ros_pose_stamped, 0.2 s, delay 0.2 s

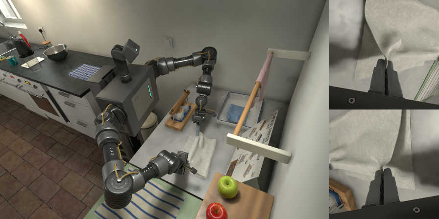R 434 -177 60, 3 57 -82, 0 -82 -57, 3. L 436 45 59, 1 -57 -82, -3 -82 57, 2. Base. Camera 701 -749 1026, -38 65 -66, 91 39 -14
right_pose: {position: {x: 0.4339, y: -0.1771, z: 0.0600}, orientation: {x: -0.954, y: 0.002, z: -0.014, w: 0.299}}
right_gripper: {position: 0.0028}
left_pose: {position: {x: 0.4360, y: 0.0449, z: 0.0589}, orientation: {x: 0.954, y: -0.012, z: 0.009, w: 0.299}}
left_gripper: {position: 0.0019}
base: {forward: 0.0000, left: 0.0000, turn_left: 0.000}

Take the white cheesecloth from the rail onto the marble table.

right_pose: {position: {x: 0.4102, y: -0.1768, z: 0.0423}, orientation: {x: -0.954, y: 0.006, z: -0.002, w: 0.300}}
right_gripper: {position: 0.0046}
left_pose: {position: {x: 0.4135, y: 0.0450, z: 0.0420}, orientation: {x: 0.954, y: -0.005, z: -0.002, w: 0.298}}
left_gripper: {position: 0.0000}
base: {forward: 0.0002, left: 0.0000, turn_left: 0.000}
